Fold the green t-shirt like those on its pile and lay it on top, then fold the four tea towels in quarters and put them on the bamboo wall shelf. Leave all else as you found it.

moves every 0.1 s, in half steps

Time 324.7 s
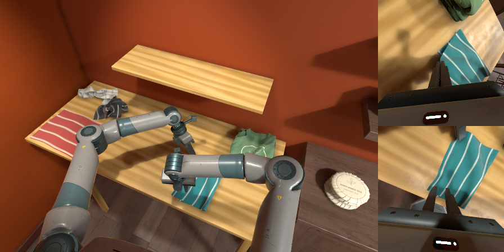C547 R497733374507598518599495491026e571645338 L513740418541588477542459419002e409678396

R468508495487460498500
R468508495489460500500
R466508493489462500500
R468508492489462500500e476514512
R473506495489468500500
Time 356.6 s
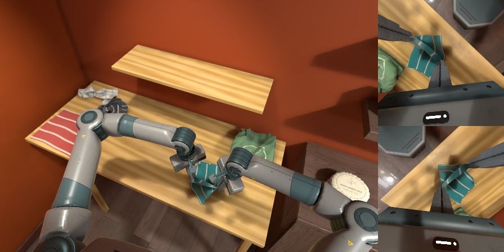C547 R538717370490598518470480593003e613651307 L509717383514599506410515460002e417656397

R515450533 L513450529504498499500
R508470520 L508470517
R504484510
hold
hold
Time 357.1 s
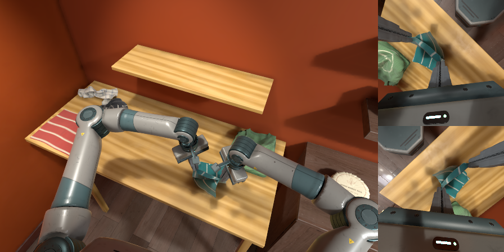C547 R540711374492598519470480593003e611647308 L511711387514599508410517459002e418652396

hold
hold
hold
hold
hold
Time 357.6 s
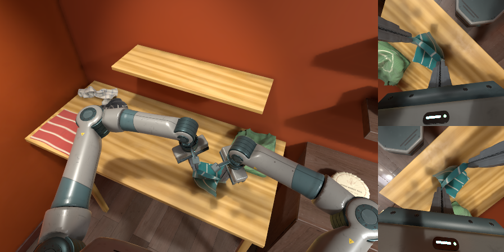C547 R540711374492598519470480593003e611647308 L511711387515599508410517459002e418652396

hold
hold
L499498499
hold
hold
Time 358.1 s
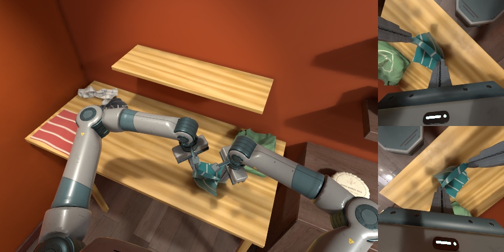C547 R540711374492598519470480593003e611647308 L511711387515599508410517459002e418652396

hold
hold
hold
hold
hold
hold
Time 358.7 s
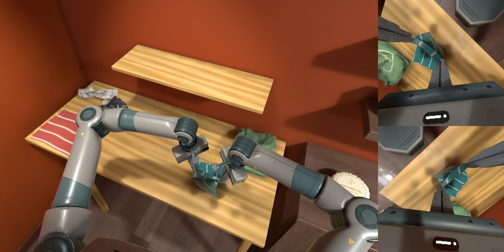C547 R540711374492598519470480593003e611647308 L511711387515599508410517459002e418652396

hold
hold
R489496494 L490502495497500497500
R478494488499500501500 L480506491495500494500
R461492482497498503500 L466514488492500491500
R448492477496498504500 L457518483489498488500
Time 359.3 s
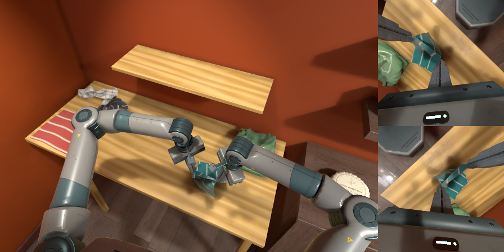C547 R536710373491598518470480593003e610647309 L508712386518598505411518459002e414654396

R443492474496500504500 L454520480489498486500
R439494473497500506500 L452522479488498487500
R440494471497498506500 L454522477488498487500
R440496471497496506500 L455524476486498488500
R440498471497496506500 L458524476488498490500
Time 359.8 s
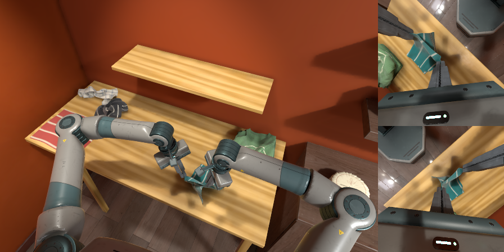C547 R523709367487598515469482593003e606646314 L498717381528596497414523455002e397662395

R440498471496496507500 L458526473488498490500
R440500469496496507500e477498522 L458524473488498490500
R441500470497496506500 L461524473488498490500
R451500475498496504500 L468520478490498490500
R462498481 L476516481493498493500
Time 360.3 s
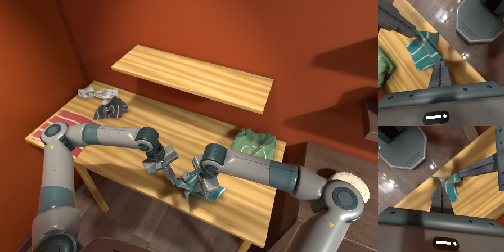C547 R512709362483598513467483593003e600645319 L490722377534593490416526452002e383669391

R479498487 L486508488
L495504491
hold
hold
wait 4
R503498497
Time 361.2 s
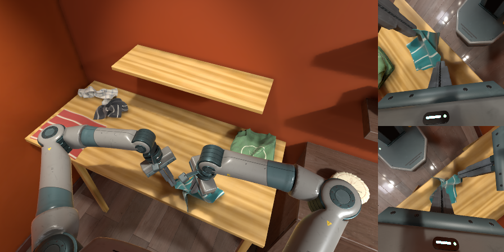C547 R509709360483598512467483593003e599645320 L488724376536593488417526451002e380671389

hold
hold
hold
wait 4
L501498499500500500540
L501498499500500500540
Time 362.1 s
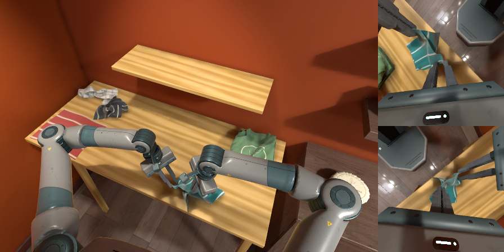C547 R509709360483598512467483593003e599645320 L488724376536593488417526451035e380671389

L500498497500500500526
L500498497
hold
hold
hold
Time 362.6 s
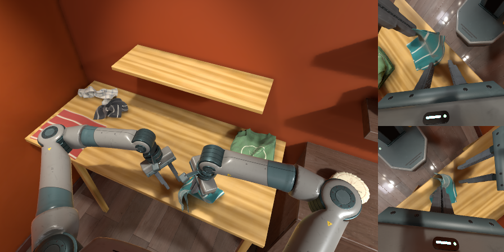C547 R509709360483598512467483593003e599645320 L488724376536592488417526451045e380671389

hold
hold
hold
R503488500499506501500 L494488500499498499500
R507476504496514501500 L487478501499494496500e475490491
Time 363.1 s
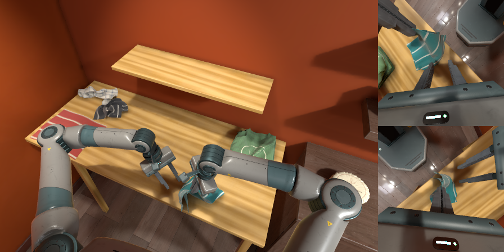C547 R510709361483598512469483593003e599645320 L488723376537592488417526451045e380671389

R512456513494524503500 L480466505495488491500e459488483
R515442519491532503500 L477460508490482490500
R516440520493538501500 L479462509483480488500
R515448519493540501500 L484468509476478487500
R516454517496542501500 L491476511472476488500
